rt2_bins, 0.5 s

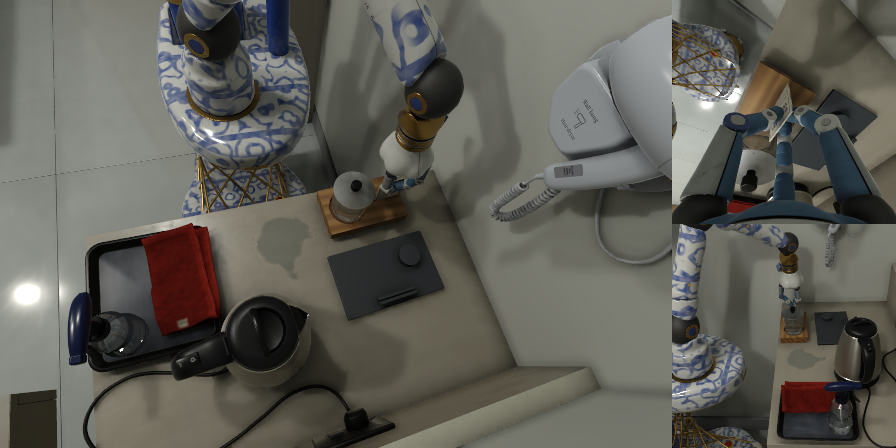R 394 287 88, 4 9 -100, 100 5 4, 0, tips 0 -8 146, 6 4 146, -5 4 146. Base. Camera 659 7 673, -33 23 -92, 26 96 14

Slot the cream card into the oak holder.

0 127 128 126 128 128 128 234 128 128 128 128 128 128 128 128 128 128 128 128
